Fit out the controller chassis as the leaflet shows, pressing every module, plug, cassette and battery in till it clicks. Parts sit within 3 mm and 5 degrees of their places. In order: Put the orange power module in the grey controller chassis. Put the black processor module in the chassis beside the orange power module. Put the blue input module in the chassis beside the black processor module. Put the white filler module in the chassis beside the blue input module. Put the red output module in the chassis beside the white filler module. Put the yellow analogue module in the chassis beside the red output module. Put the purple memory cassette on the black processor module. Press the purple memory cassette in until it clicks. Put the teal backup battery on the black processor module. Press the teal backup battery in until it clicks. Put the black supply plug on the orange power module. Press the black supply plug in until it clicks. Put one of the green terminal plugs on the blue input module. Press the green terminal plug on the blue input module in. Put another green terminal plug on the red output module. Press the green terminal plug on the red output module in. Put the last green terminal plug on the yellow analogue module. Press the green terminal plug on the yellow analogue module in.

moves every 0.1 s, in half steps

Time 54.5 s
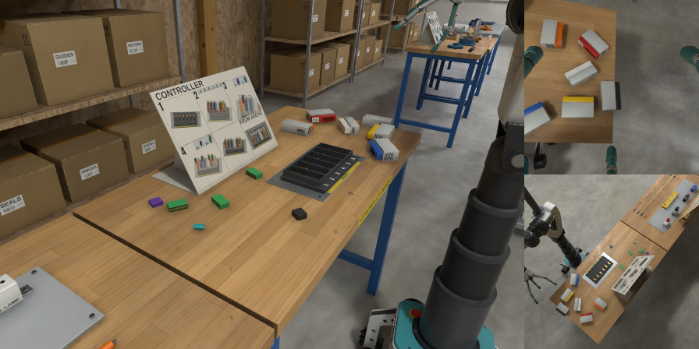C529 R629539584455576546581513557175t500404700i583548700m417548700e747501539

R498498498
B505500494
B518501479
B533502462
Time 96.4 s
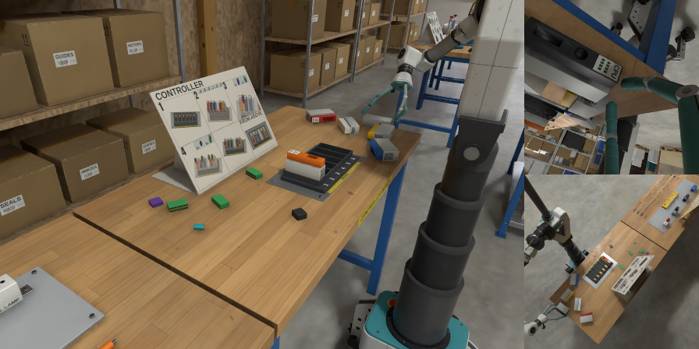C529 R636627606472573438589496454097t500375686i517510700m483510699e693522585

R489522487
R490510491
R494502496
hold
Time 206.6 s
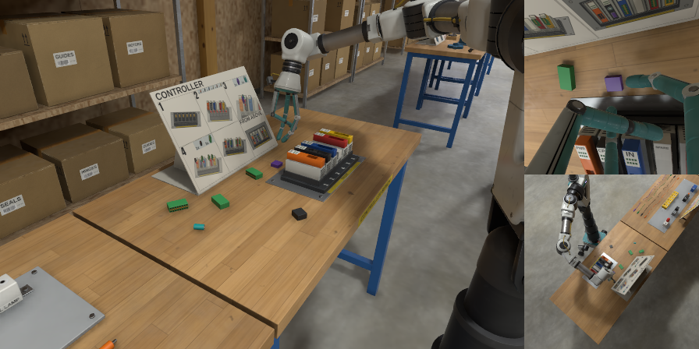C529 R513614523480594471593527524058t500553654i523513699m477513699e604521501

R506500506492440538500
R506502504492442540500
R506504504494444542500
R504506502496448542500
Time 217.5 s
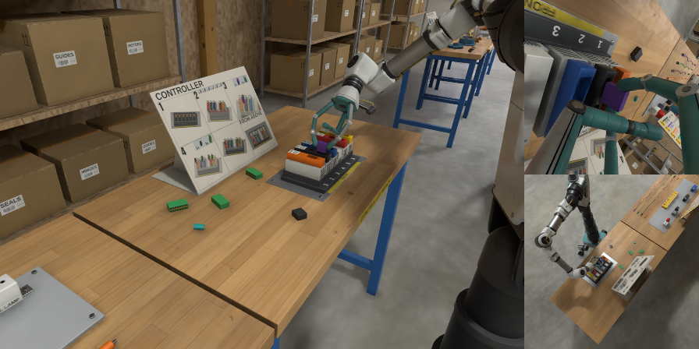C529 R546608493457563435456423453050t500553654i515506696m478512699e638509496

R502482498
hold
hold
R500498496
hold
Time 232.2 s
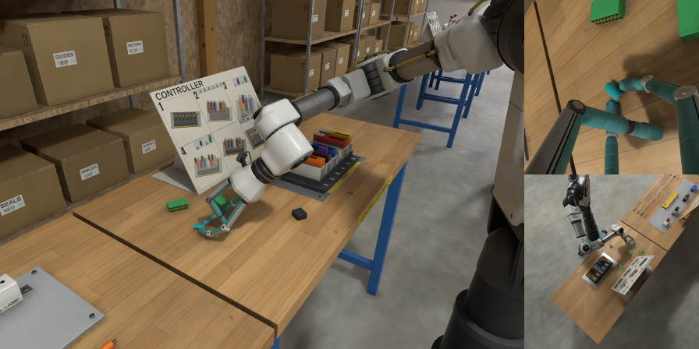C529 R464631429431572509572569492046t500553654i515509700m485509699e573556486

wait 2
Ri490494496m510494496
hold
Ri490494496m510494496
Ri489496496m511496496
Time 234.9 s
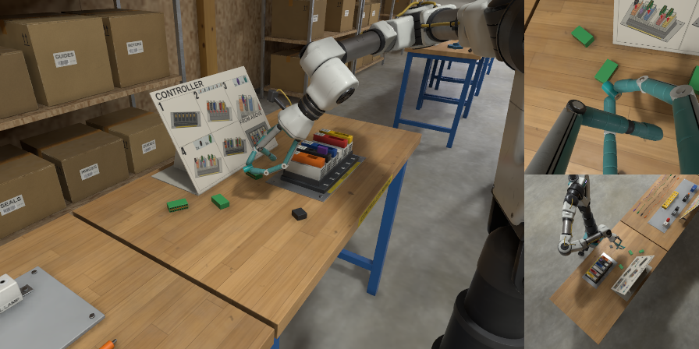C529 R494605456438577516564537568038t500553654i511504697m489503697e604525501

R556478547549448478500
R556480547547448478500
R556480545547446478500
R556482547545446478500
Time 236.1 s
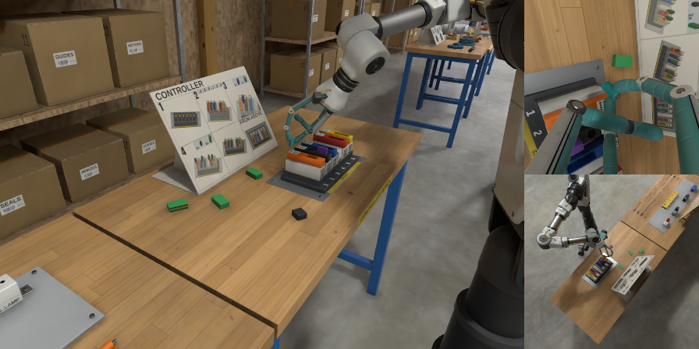C529 R523598482451583527473456586038t500553654i511504697m489503697e635508496

R558502549537446472500
R556506549535448474500
R554514545529456477500
R548522539523468483500
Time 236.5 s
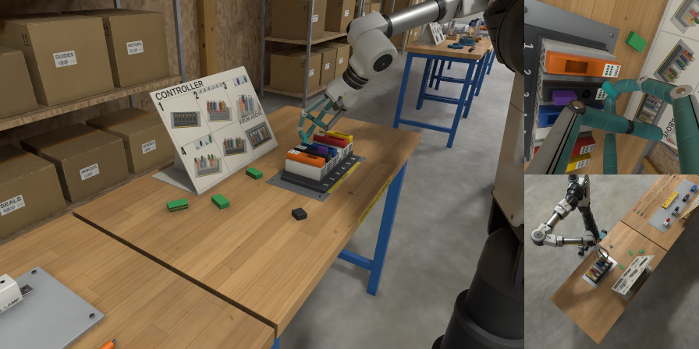C529 R533600492455584530442447562038t500553654i511504697m489503697e643502493

R535530526512480491500
R521530515
R510520505
hold
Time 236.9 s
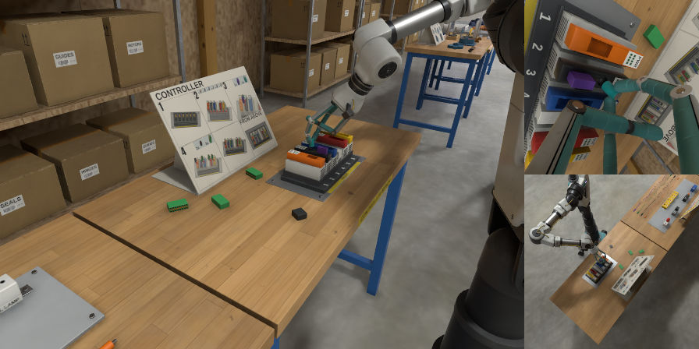C529 R538605496456584530435447554038t500553654i511504697m489503697e645500491

hold
hold
R500504498504500500500
R500508498506500500500
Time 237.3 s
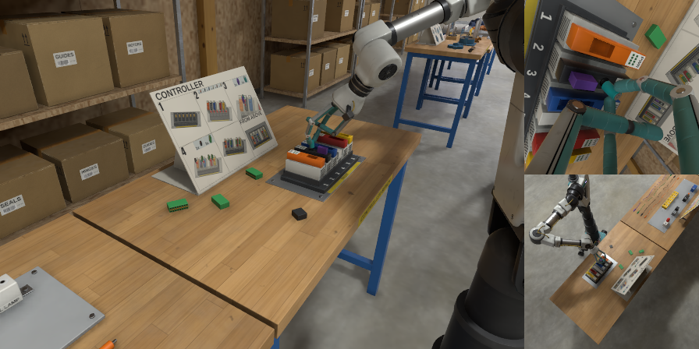C529 R538606496456584531435446553038t500553654i511504697m489503697e645500491

R500510496
R498510496
hold
R498504498502498500500
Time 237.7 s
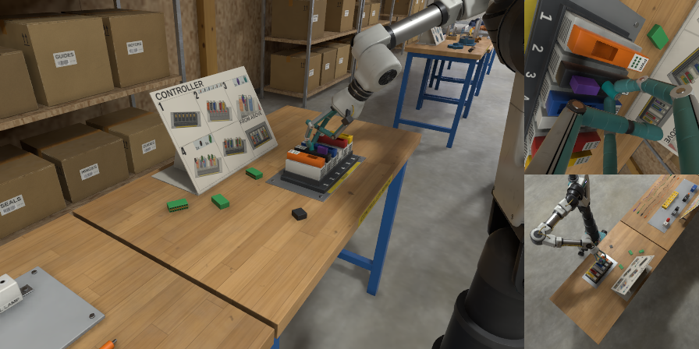C529 R537608496456584533435445552038t500553654i511504697m489503697e644501492

R502504498508500508500
R506508496515500517500
R511510491521500525500
R511508489523500529500
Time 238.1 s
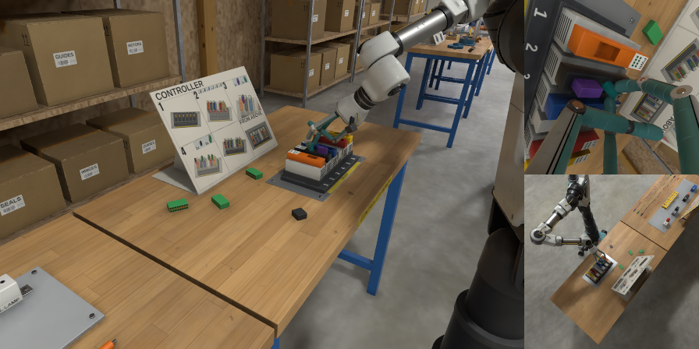C529 R538609496448576539441435547038t500553654i511505698m489504697e644502492

R507506490517500523500
hold
R500500496
hold
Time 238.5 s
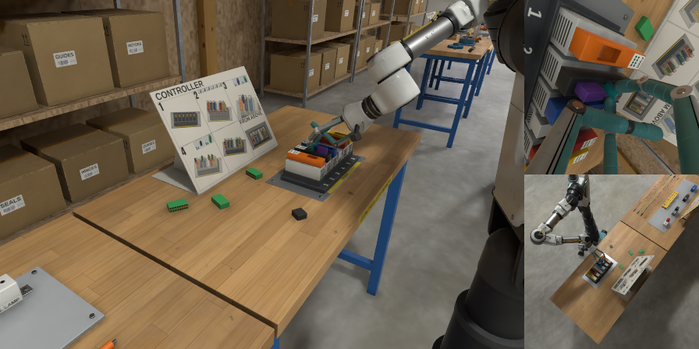C529 R538609495442569543446428543039t500553654i511505698m489504697e645503492

hold
R500500496
R500504496
R500508496e510514499
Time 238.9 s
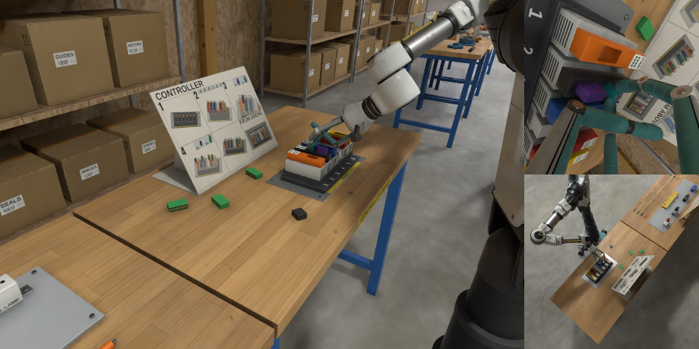C529 R538609495442569543446428543039t500553654i511505698m489504697e645504492

R502510496e514518497
R500508498e512518497
R500506498e510512497
R500502498e508506496
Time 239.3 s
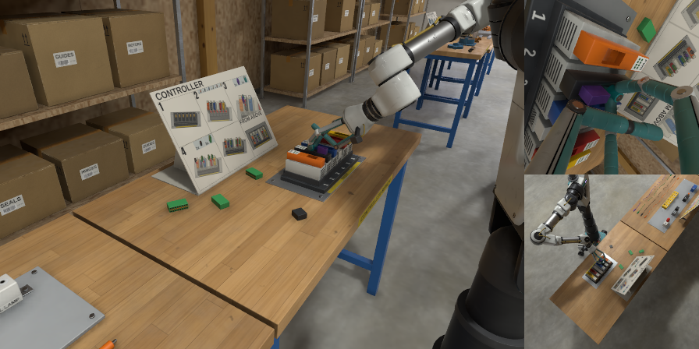C529 R539610495442569544446427543039t500553654i511506698m489505697e647506492

R498496500e510498497
Re508500496
hold
hold
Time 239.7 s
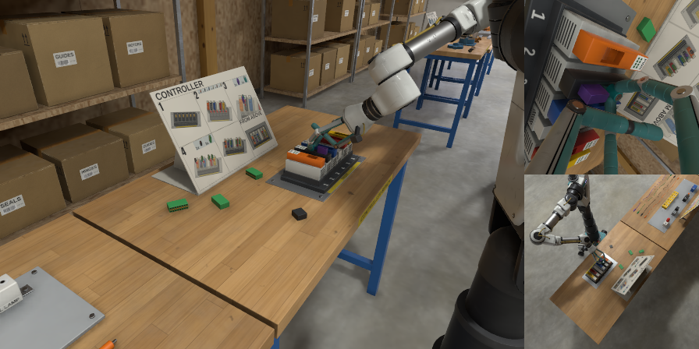C529 R539610495442569543446428543039t500553654i511505698m489505697e648507491

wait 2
Rt500492509i505503499m496502499
Ri504503499
Rt500492509m496503499
Rt500492508i506504500m495504499
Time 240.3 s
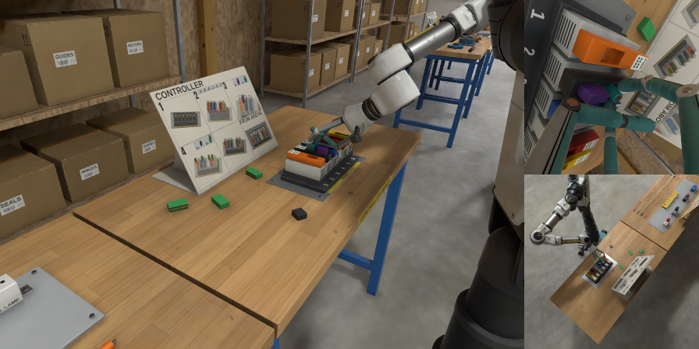C529 R538610495442569543446428543039t500545663i515507697m485506696e648507491

Rt500491508i505503501m494505501
Rt500491508i504502502m496503502
Rt500491508i501501502m500501502
Rt500491508m501500502
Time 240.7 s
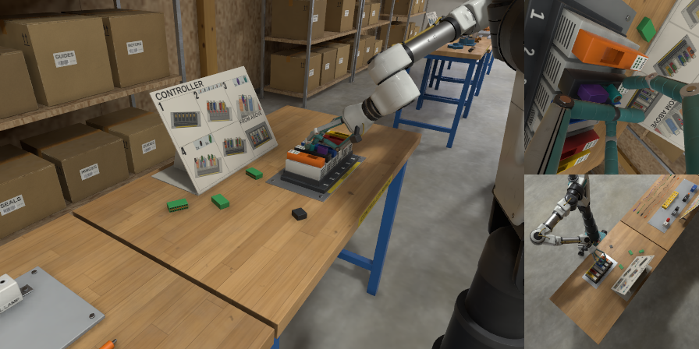C529 R538610495442569543446428543040t500534673i520510698m480510698e648507491

Rt500492507m500501502
Rt500494505
Rt500496505i500500501
Rt500497504
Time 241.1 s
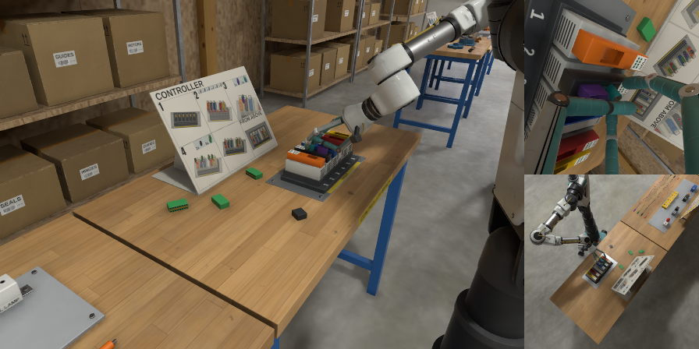C529 R538610495442569543446428543034t500525682i519511699m480511700e648507491

hold
R500494498
R500474498498500500500
R498456498494504498500
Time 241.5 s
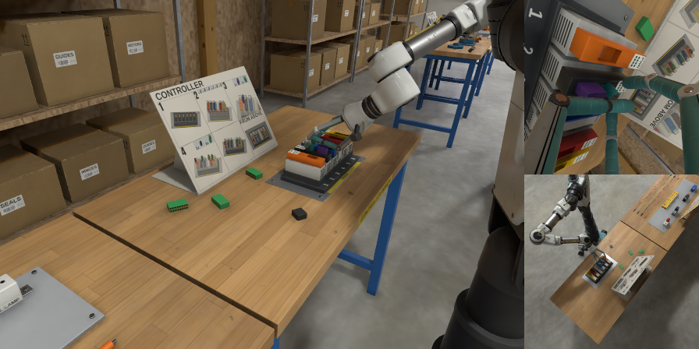C529 R538608495442570543446428544033t500524684i519511700m480511700e648507491

R496450502480512491500
R494458504467520484500
R490468505457528480500
R486474505453534478500
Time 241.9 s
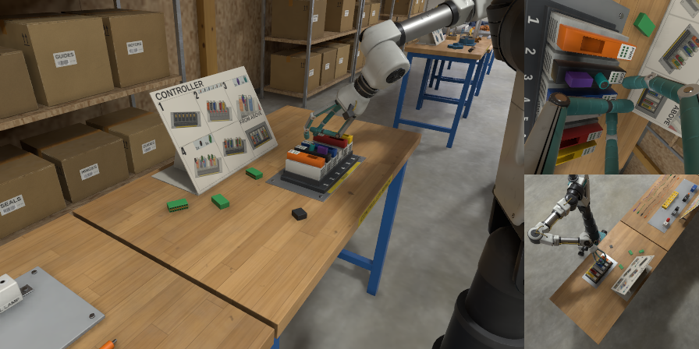C529 R538602496454582535447443563033t500524684i519511700m480511700e649503490

R486480505451538475500
R486486503451540473500
R486490503454542470500
R488492503458542468500
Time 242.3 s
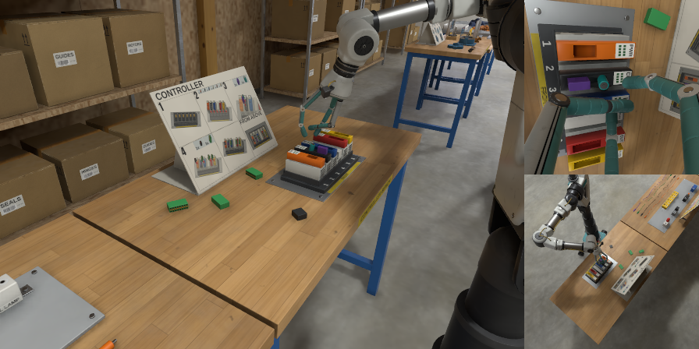C529 R537601496476595519458472587033t500524684i519511700m480512700e641506494

R488494503462542468500
R490496501468538468500
R492502502475532473500
R494508500483524477500
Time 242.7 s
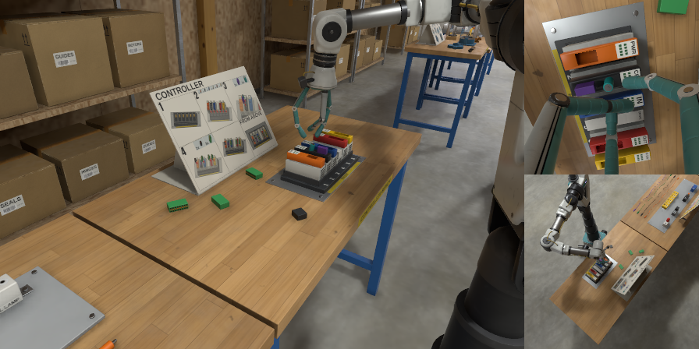C529 R537601496496600503476496597033t500524684i519511700m480512700e628512499

R498508500491516488500
R500504498496508494500
hold
R502498496500500500500
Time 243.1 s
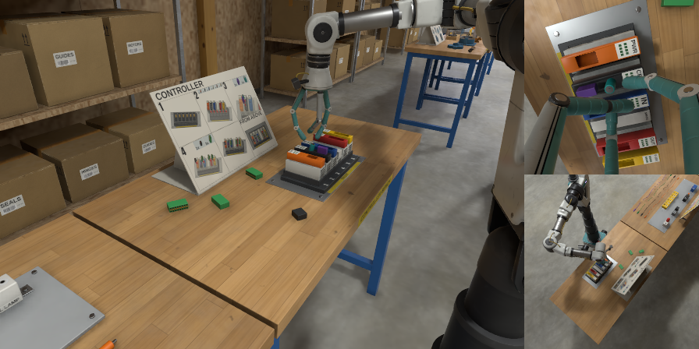C529 R537603496500600500481500598033t500524684i519511700m480512700e624514500

hold
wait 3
Rt500489507i496498500m504497500
hold
Rt500489506
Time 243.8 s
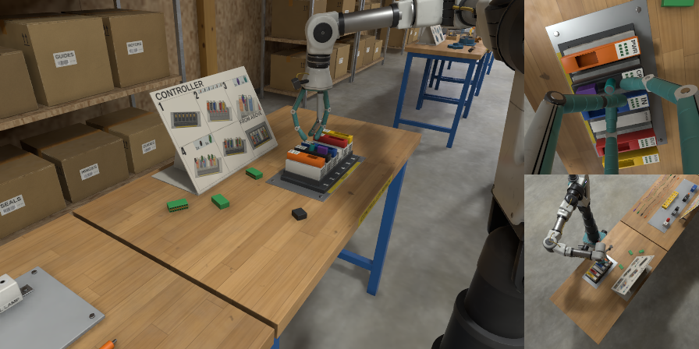C529 R537603496500600500481500598021t500514691i516509700m484509700e624514500

Rt500489506
Rt500488505
Rt500489505
Rt500491502
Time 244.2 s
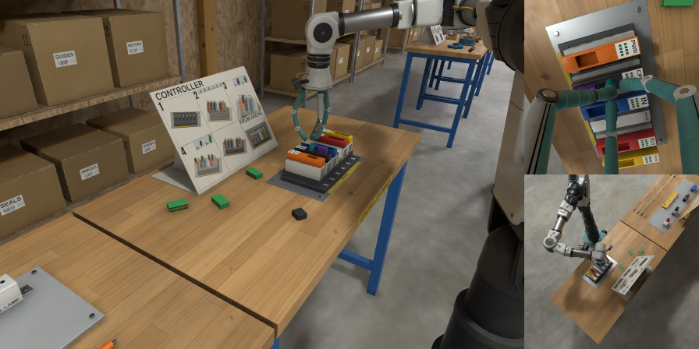C529 R537603496500600500481500598011t500500697i516509700m484509700e624514500

Rt500492502
Rt500492501
Rt500492502
Rt500492501
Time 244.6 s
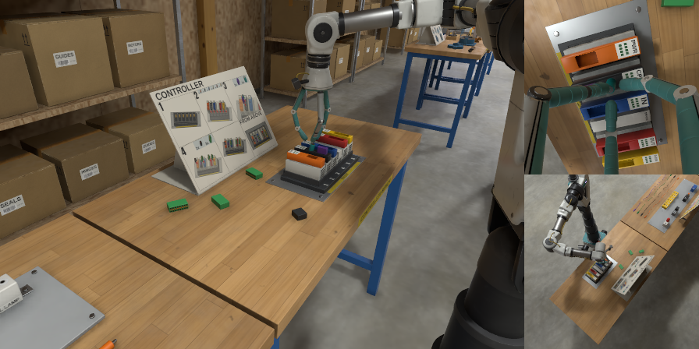C529 R537603496500600500481500598018t500490699i516509700m484509700e624514500

Rt500492501
hold
hold
R504500496502500506500t500499500
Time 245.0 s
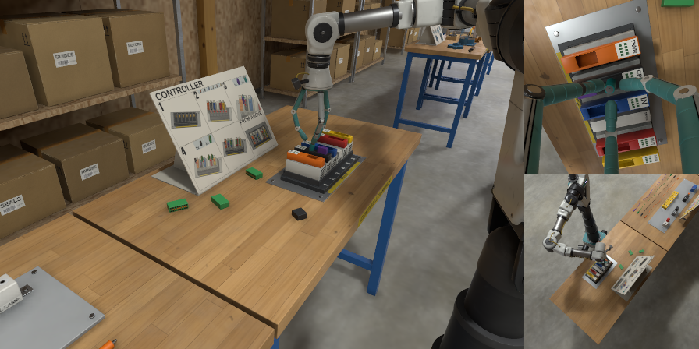C529 R537603496500600500481500598022t500483699i516509700m484509700e624514500

R508506496503500512500
R514508497505500516500
R514510497505500516500
R508512496503500512500
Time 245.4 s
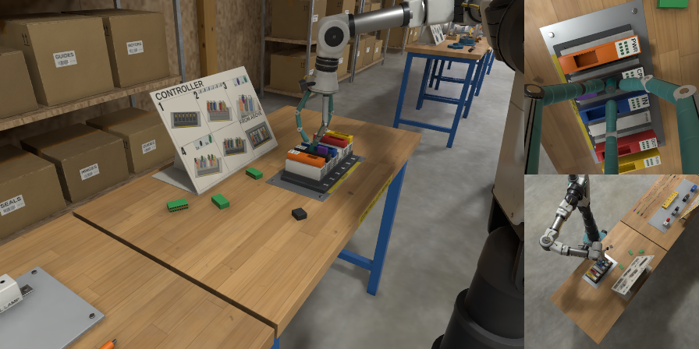C529 R538604496491600503481496598023t500483699i516509700m484509700e630511498

R502514498
R500512498
R500510498
hold
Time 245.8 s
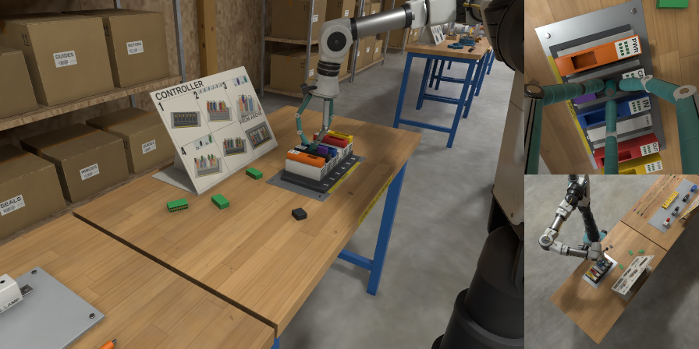C529 R538607497490599503481495598023t500483699i516509700m484509700e631510498

hold
hold
Rt500505501i495497501m505497501
Rt500510497i489494496m511494496
Rt500511497i489494496m511494496
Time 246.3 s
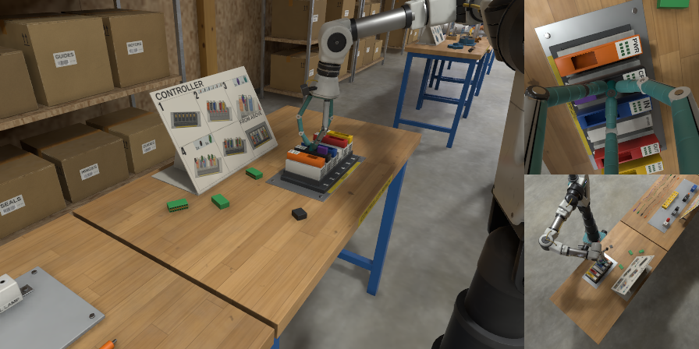C529 R538607496490599503481495598011t500488699i510506699m490506699e631511498

Rt500512496i489494496m511494496
Rt500512496i489495496m510494496
hold
Ri489493495m511493495
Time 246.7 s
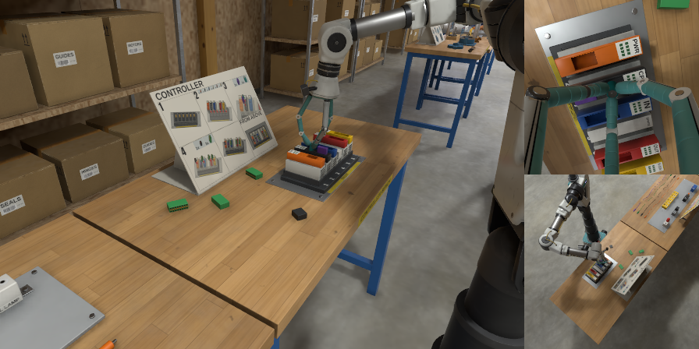C529 R538607496490599503481495598010t500490698i510507699m490506699e631511498

Rt500510496
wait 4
R500494498
hold
hold
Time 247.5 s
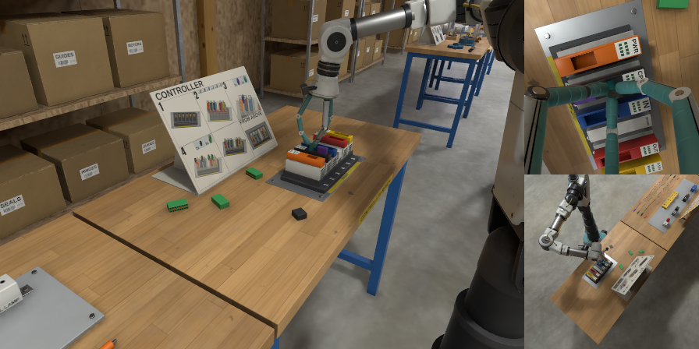C529 R538607496490599503481495598009t500490698i510506699m490507699e631511498

hold
hold
R498498496498500494500
R496498496497500490500
R492498496497500484500
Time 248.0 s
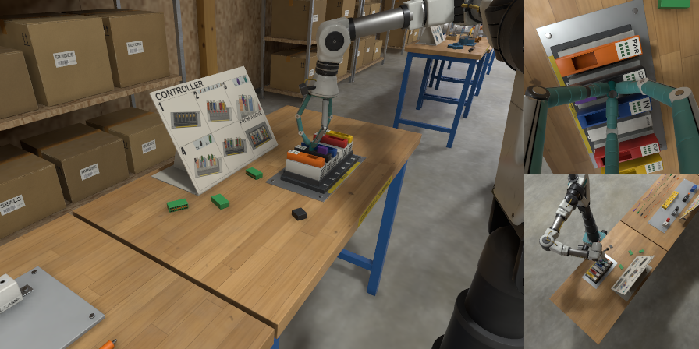C529 R537607496492600502481497598009t500490698i510506699m490507699e629512498

R492500496497500484500
R494502496
R498506496498500494500
R500510496
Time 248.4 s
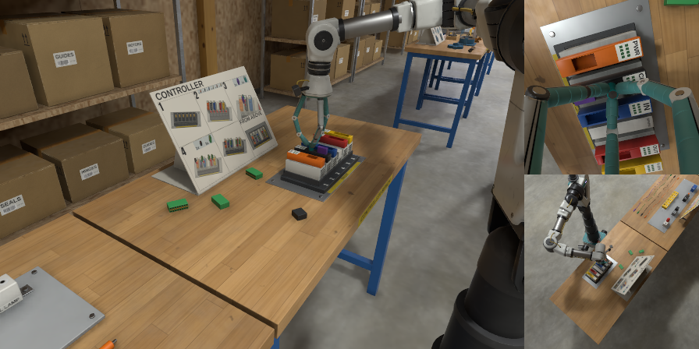C529 R537607496499600500481500598009t500491697i509507699m490507698e624514500

R500512496
R500516496
R502516496
R502518496
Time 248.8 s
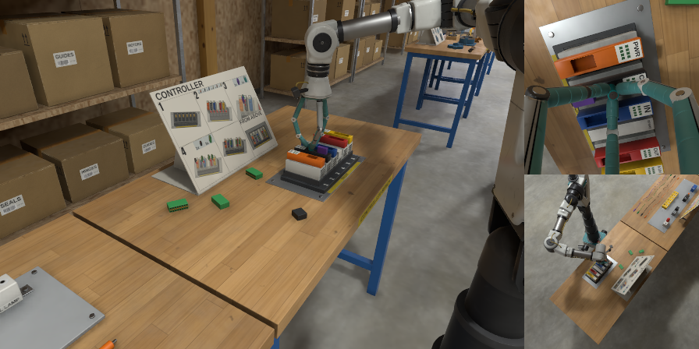C529 R536608496500600500481500598009t500492697i509507698m490507698e623515500

R502520496
R502522496
R502524496
R502524498
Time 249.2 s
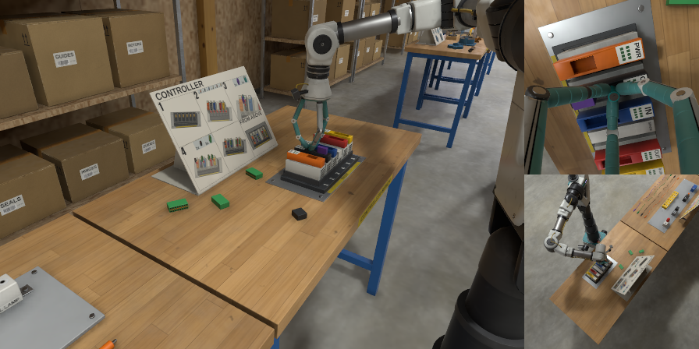C529 R536610496500600500481500598009t500492696i509507698m489508698e623515500

hold
R502506498
R502496498
R502494498
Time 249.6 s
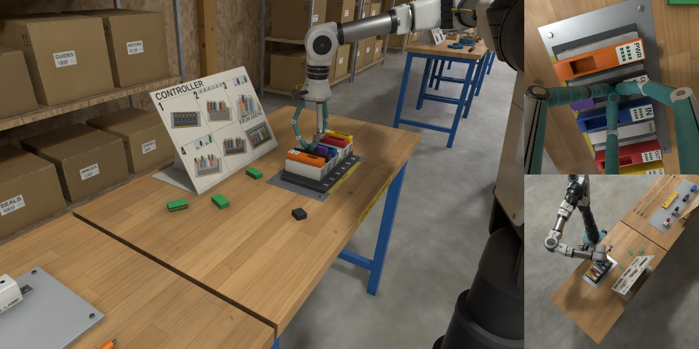C529 R536610496500600500481500598009t500492697i509507698m489507698e623515500

Rm510494497
hold
hold
R500502498500500498500
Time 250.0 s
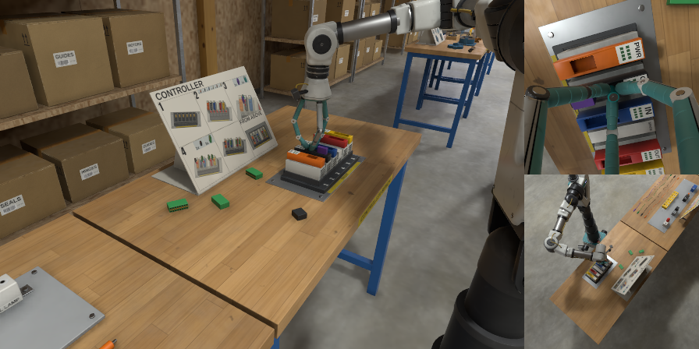C529 R536609496500600500481500598009t500492697i509507698m489507699e623515500

R500506498498500496500
R500508496502500496500
R502510494506500500500
R504510494506500506500
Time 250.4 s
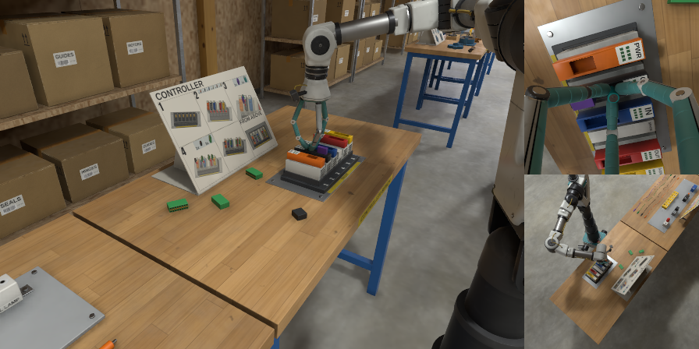C529 R536610496501600502481499598009t500492697i509507698m488508699e622515500

R506512496502500508500
R506514500494500506500
R504514502490500499500
R500516502492500494500m507495498
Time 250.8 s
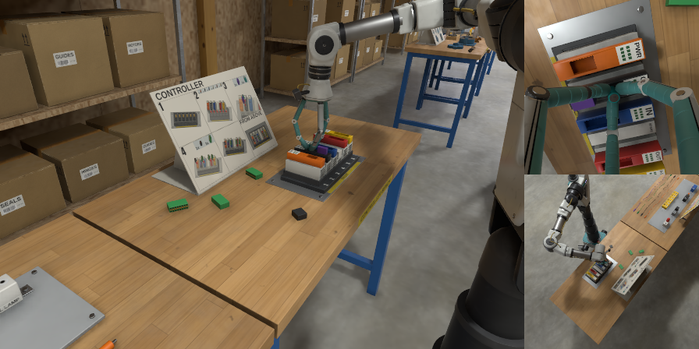C529 R537610496498600499481501598009t500492696i509507698m489508698e624514500

R498518498499500490500
R498520494506500492500
R500520494508500498500
R504522494506500504500i493494498
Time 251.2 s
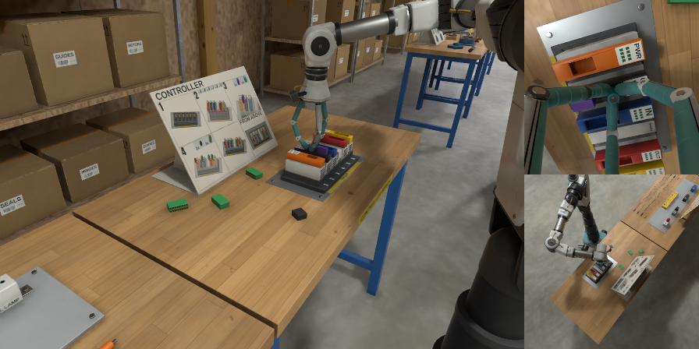C529 R536610496501600502481498598009t500492696i508507697m488508698e621516500

R508524498500498508500m505497500
R508526500494500506500
R504526502490500501500
R502528502494500496500
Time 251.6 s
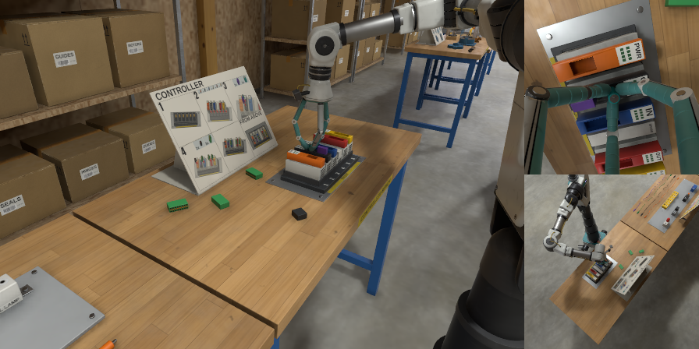C529 R536610496497600500481500598009t500492696i509507697m488508697e624514500

R500526500500500494500
R502512498m503498501
R502498498
R504494498m503498500
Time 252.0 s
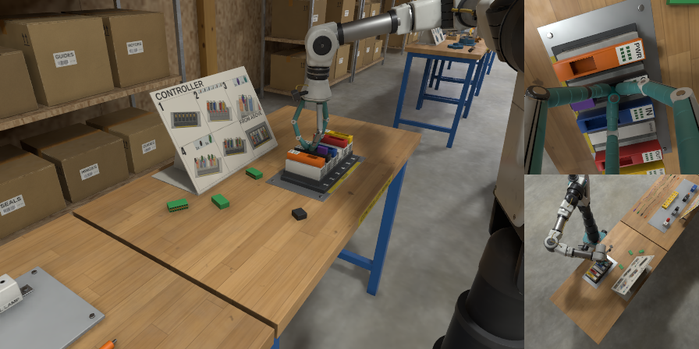C529 R536610496500600501481499598010t500492696i509507698m488508698e623515500

hold
hold
Ri493495498
R502498498
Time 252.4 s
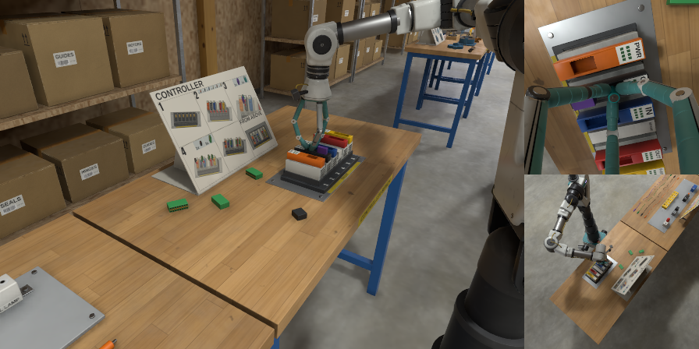C529 R537610496500600500481500598010t500492697i509507699m488508699e623515500

hold
R500496498
R500494498
hold
hold
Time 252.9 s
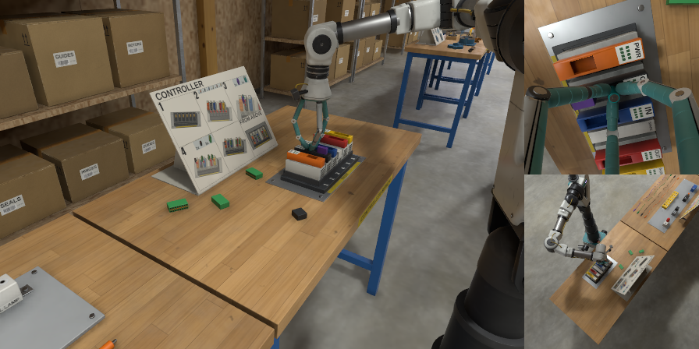C529 R536609496500600500481500598010t500492697i509507699m487509699e623515500

hold
Rt500496500i504502500m499498501
Rt500494500i505503500m498497502
Rt500494500i506503500m499496502
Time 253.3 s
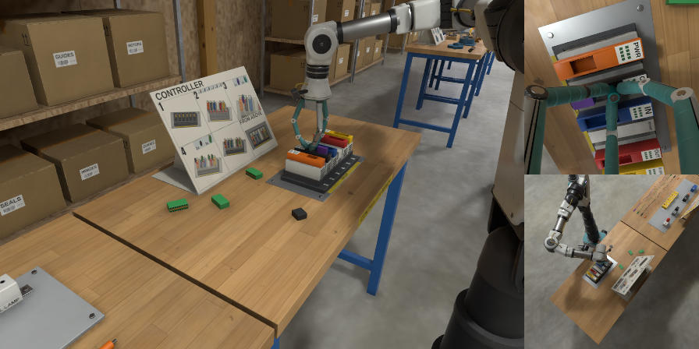C529 R536609496500600500481500598015t500489697i511509699m486507700e623515500

Rt500498500i502501500m500498501
Rt500501501i499499500m501501499
hold
Ri498498500m501502499
Rt500501500
